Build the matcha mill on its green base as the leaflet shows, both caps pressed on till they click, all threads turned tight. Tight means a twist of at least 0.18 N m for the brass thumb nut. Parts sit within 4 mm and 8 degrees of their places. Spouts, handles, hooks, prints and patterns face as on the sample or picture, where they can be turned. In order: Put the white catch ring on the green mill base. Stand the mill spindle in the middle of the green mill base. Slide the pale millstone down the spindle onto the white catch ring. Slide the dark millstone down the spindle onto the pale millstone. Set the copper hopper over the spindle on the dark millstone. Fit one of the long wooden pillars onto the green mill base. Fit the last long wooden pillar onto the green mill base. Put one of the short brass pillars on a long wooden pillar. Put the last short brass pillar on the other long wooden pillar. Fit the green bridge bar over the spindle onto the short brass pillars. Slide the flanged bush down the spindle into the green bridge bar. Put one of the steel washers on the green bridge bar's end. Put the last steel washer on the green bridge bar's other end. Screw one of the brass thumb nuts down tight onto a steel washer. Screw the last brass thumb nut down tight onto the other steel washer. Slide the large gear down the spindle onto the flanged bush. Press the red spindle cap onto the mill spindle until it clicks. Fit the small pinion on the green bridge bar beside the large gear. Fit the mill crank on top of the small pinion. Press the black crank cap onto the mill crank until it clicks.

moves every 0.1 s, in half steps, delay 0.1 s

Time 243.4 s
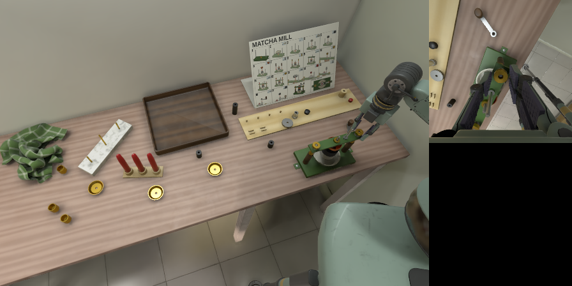C560 R627694379501600500573499432032e682658313

R500500500500386500500e499492494
R500500500500388500500e500496496
R500500500500388500500e499498498
R500500500500386500500e501500497
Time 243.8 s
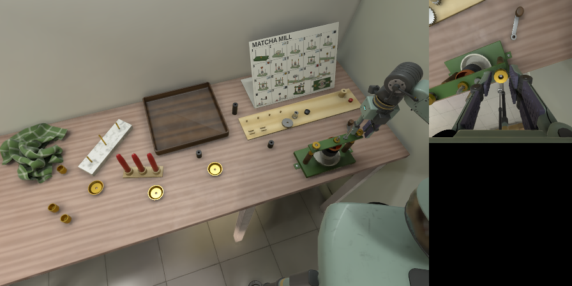C560 R627694379501600500600499496032e682657312

R500500500500388500500e502504499
R500500500498390501500e501500497
R500500500498386501500e501504502
R500500500500386500500e502502499
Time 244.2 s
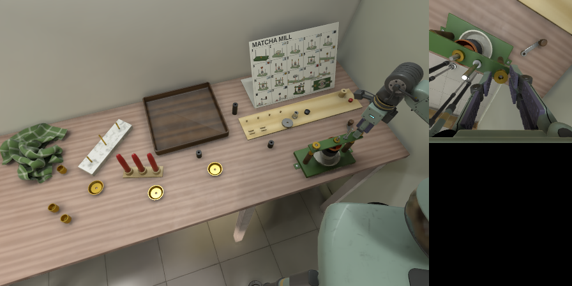C560 R627694379500600500565500576032e682658312

R500500500500388500500e502502499
R500500500500388500500e501504502
R500500500500386500500e499496498
R500500500500388500500e500500500
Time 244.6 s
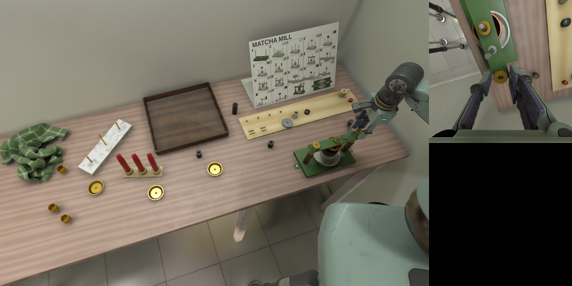C560 R627694379500600501490499600032e682658312

R500500500500388500500e500500500
R500500500498386501500e499500503
R500500500498386501500e499502503
R500500500500386500500e498498501
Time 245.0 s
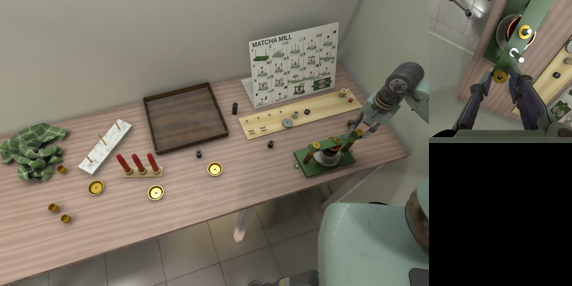C560 R627694379499600500422499562032e682658312

R500500500500386500500e499502503
R500500500500388500500e500498500
R500500500500386500500
R500500500500404500500e504528519
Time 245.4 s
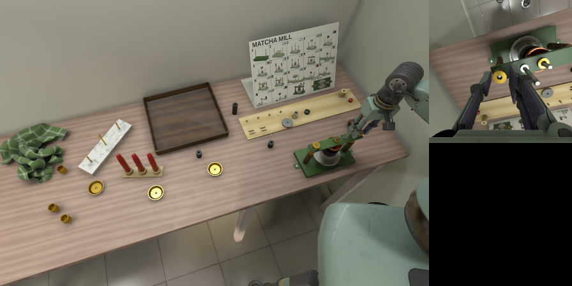C560 R627694379499600500401499487032e682658312

R500500500500442500500
hold
hold
R500500500500502500481
